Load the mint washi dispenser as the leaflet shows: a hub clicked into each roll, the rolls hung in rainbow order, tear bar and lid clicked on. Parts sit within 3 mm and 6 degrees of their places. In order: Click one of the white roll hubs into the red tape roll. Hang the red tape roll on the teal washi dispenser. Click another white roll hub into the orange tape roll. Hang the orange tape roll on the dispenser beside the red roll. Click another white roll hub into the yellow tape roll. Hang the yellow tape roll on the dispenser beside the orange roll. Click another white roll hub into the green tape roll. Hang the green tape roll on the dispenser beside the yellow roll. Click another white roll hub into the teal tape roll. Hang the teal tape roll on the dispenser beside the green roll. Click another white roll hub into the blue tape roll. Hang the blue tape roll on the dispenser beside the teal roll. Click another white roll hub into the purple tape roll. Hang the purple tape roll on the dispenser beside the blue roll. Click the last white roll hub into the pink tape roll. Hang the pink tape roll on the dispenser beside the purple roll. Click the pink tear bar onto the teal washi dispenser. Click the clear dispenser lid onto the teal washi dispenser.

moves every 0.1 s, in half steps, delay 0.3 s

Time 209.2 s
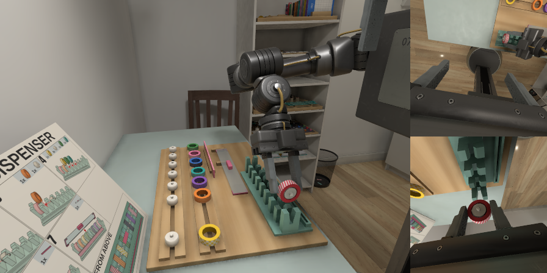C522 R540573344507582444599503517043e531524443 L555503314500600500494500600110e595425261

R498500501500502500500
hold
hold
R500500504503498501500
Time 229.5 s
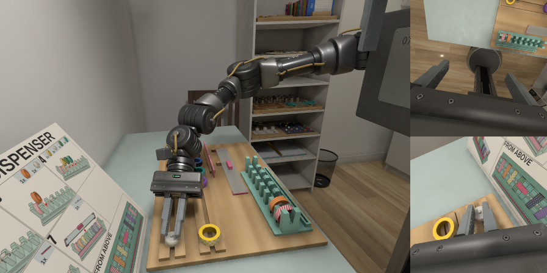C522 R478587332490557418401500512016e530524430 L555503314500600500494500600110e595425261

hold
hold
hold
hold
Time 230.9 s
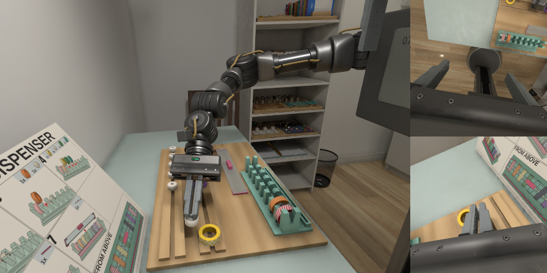C522 R491579338489557419401499513006e530519446 L556503314500600500494500600110e595425261

hold
hold
hold
R498500483
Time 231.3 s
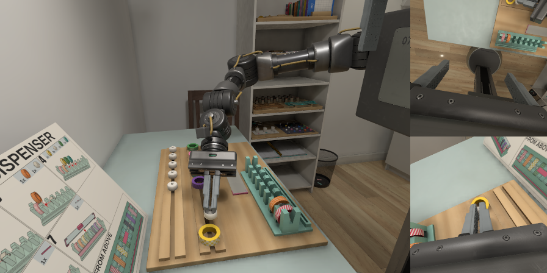C522 R499580342489557419401500513006e532519453 L555503314500600500494500600110e595425261

R497500468
R496502464
R496506469
R499510480
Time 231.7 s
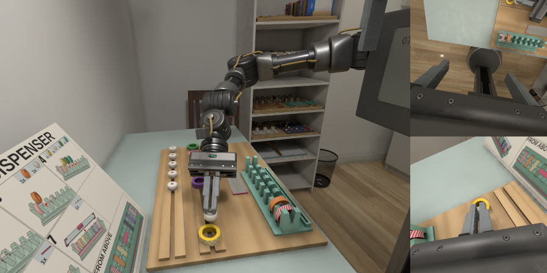C522 R498580340490557419401500512006e532519451 L555503314500600500494500600110e595425261

R498514492
R499518498
R500522500
R500524500
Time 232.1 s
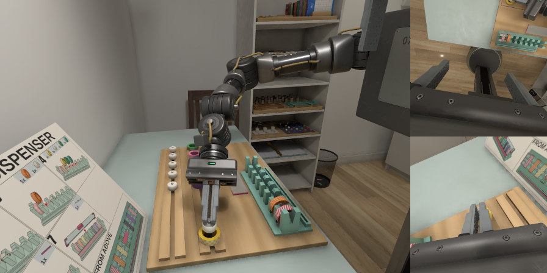C522 R498581334490557419401500513006e531521445 L555503314500600500494500600110e595425261

R500526500
R500524500
R501522502
R501524502
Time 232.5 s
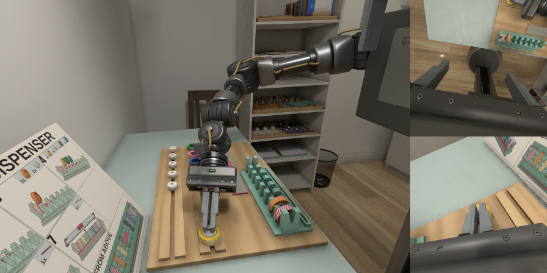C522 R498586334490557419401500512006e531524444 L555503314500600500494500600110e595425261

hold
hold
R500510500
R500498500505500497540
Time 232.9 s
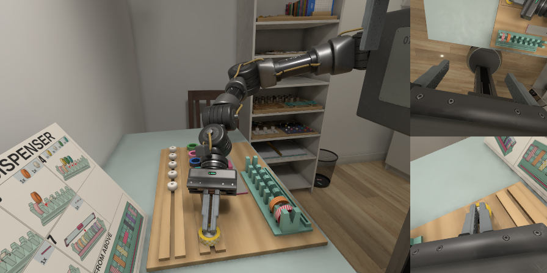C522 R498587334489555417401499513006e532526444 L556503314500600500494500600110e595425261

R500496500504500498540
R500496500502500499540
R501496502502500499540
R503496501500500500528
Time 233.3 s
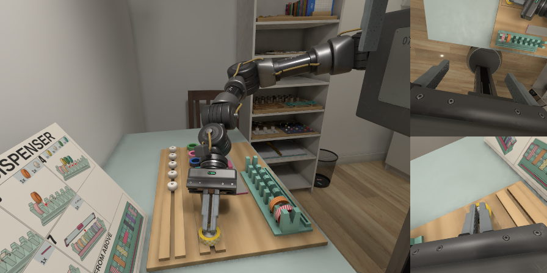C522 R498587334490557418401500513006e531525444 L555503314500600500494500600110e595425261

hold
hold
hold
R500502500
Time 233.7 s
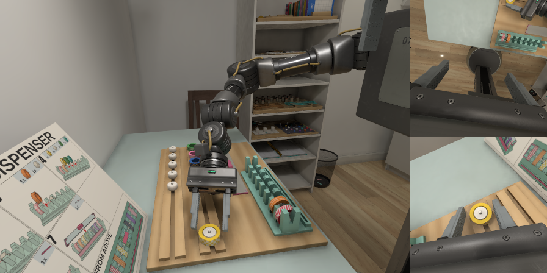C522 R498586334490557419401500513053e531524444 L556503314500600500494500600110e595425261

R500514500
R500526500
R500522500
R500510500500500500477
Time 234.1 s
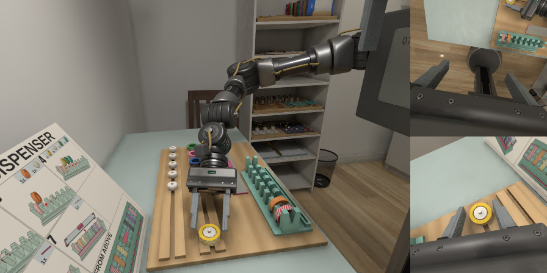C522 R498587334490557419401500513053e531525444 L556503314500600500494500600110e595425261

hold
hold
hold
R500498500
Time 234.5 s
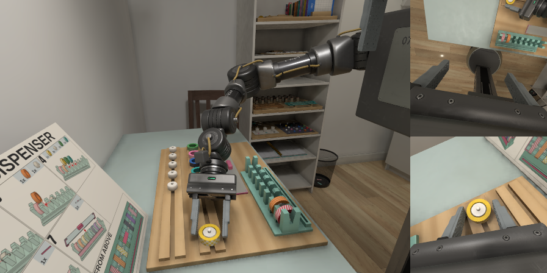C522 R497591334490557419401500513052e532527443 L555503314500600500494500600110e595425261

R500490500e496486500
R501480502502502499500
R506464504501510488500
R509448504500522473500
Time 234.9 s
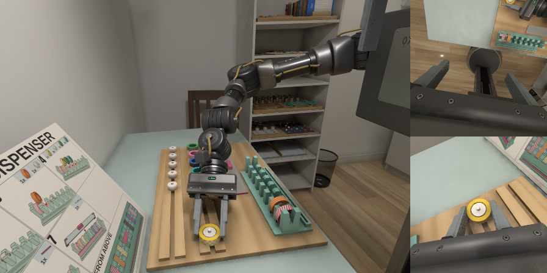C522 R498590334490557419401500513043e532527443 L555503314500600500494500600110e595425261

R516442510499538453500
R521442516499550436500
R531450522499558427500
R538454526502562423500
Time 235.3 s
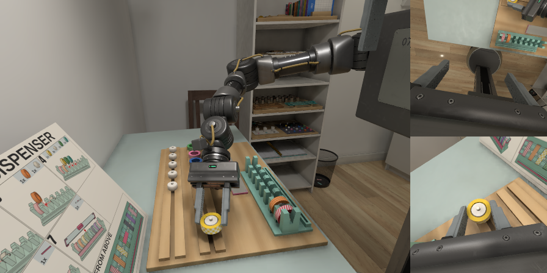C522 R499582335488559420404514525043e531522445 L555503314500600500494500600110e595425261

R545462527502560423500
R548470529499560422500e504482521
R555478533499560422500
R555486535501560421500
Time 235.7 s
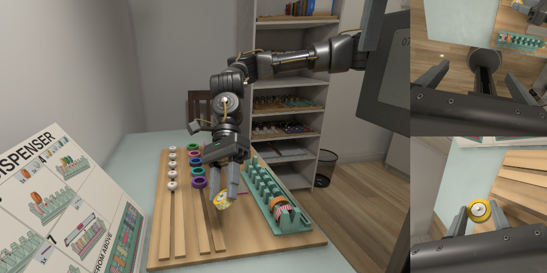C522 R506571340488566425443557559043e531518451 L555503314500600500494500600110e595425261

R558492536501562421500
R560498535501562421500
R562508534501560421500
R560516535500560424500e518524536
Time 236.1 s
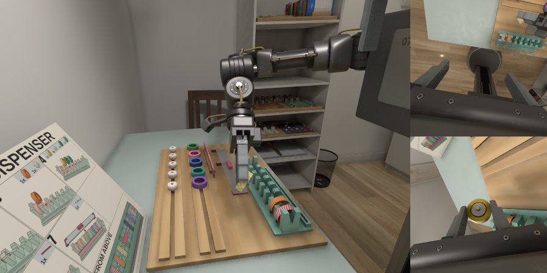C522 R516567346493570429503571570043e533516456 L555503314500600500494500600110e595425261

R559526533499562422500e521530538
R553532529500560424500
R540538522500552433500
R527538513499542445500
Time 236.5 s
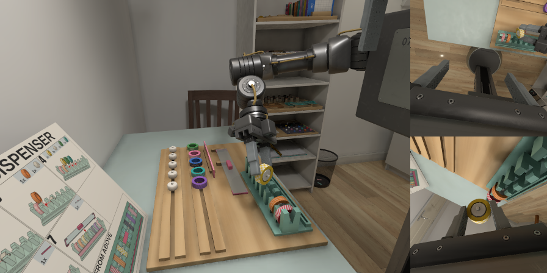C522 R530568355502571430575545548043e536520463 L555503314500600500494500600110e595425261

R513530504500526464500
R504520503499512485500
hold
R500504500
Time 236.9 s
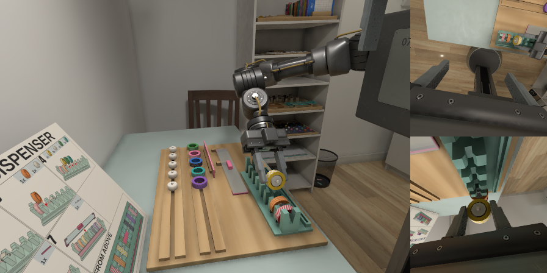C522 R538576359509569428599503516043e541528470 L555503314500600500494500600110e595425261

R502500499
hold
R500500500
R500508500502500499500
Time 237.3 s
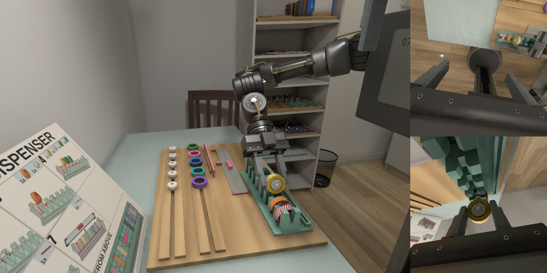C522 R538578359510568427599500513043e542531470 L556503314500600500494500600110e595425261

R500514500
R499510503
R500504504
R500502504
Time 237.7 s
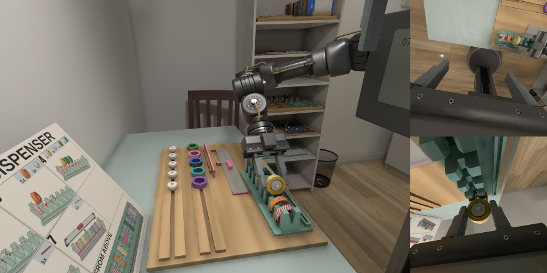C522 R538579359510568428599500513043e542531470 L555503314500600500494500600110e595425261

hold
R500504500
R500508500
hold
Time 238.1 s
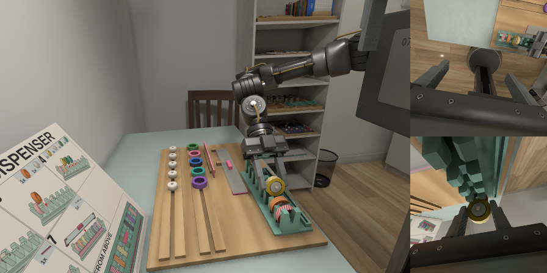C522 R538580360510568428599500513043e543532471 L555503314500600500494500600110e595425261

R500502500
hold
hold
R499504498508500503500
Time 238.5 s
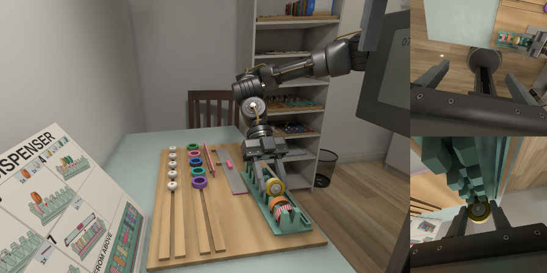C522 R538582360510568428599500513043e543533471 L555503314500600500494500600110e595425261

R501508497517500503500
R501512497519500502500
R499514498517500503500
R499518498517500503500
R501520497514500502500
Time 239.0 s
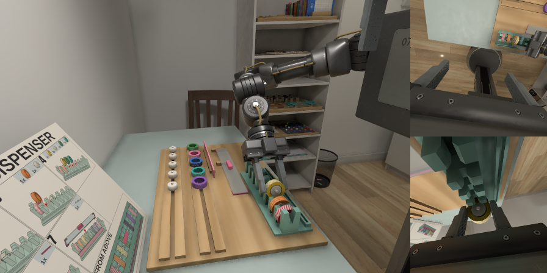C522 R538583359509574433599500513043e541531468 L556503314500600500494500600110e595425261

R501518497510500502500
R502516499507500501510
R500508500504500500509
hold
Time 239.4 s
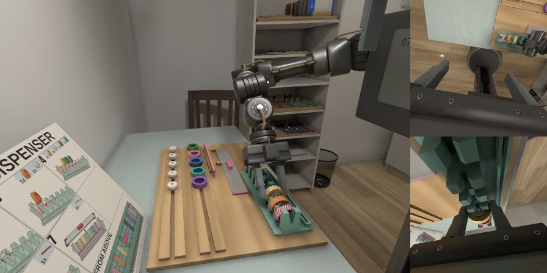C522 R538587359508581442599500513043e537529461 L555503314500600500494500600110e595425261

hold
R501496502
R499484503
R495466507499498503500
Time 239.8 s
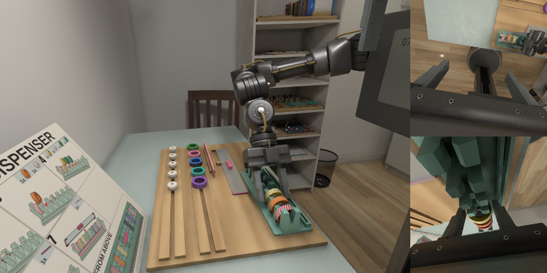C522 R538588359508582444599500513052e536529459 L555503314500600500494500600110e595425261

R477442525501490511500
R457426548503478523500e502424539
R437432570505460540500
R424446585505444555500
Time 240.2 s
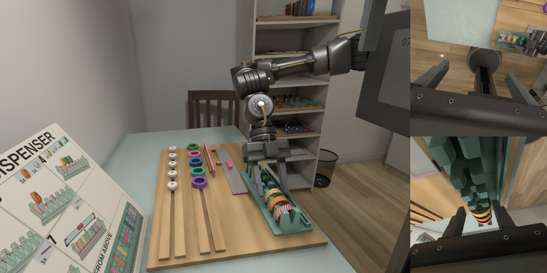C522 R537583360507582444599502515052e536526460 L555503314500600500494500600110e595425261

R416460591505436564500
R415472594505436564500
R413480595506434566500
R413484595507434568500
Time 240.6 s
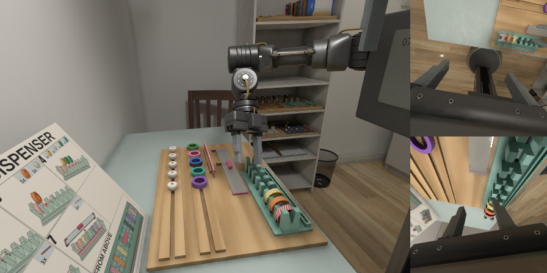C522 R522569376497585447583532546052e538511470 L556503314500600500494500600110e595425261

R413490595507434568500
R413494595505434569500e547498557
R415500594505434567500
R418504595506436566500
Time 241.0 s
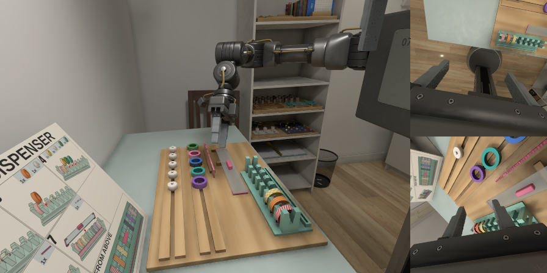C522 R504565396482582445529558576052e547508485 L555503314500600500494500600110e595425261

R418512595507436568500
R418516595505434569500
R420524594505434569500
R423530588506436566500
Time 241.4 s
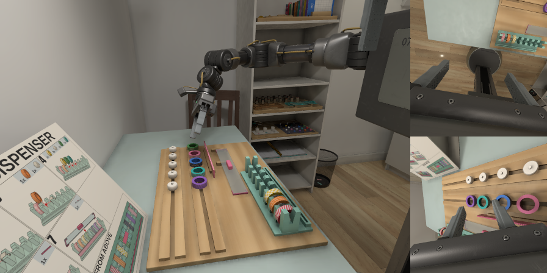C522 R486566417472572437462552576052e556508495 L556503314500600500494500600110e595425261

R435538575505442560500
R449540559505454549500
R469536536504472531500
R485526514503488514500
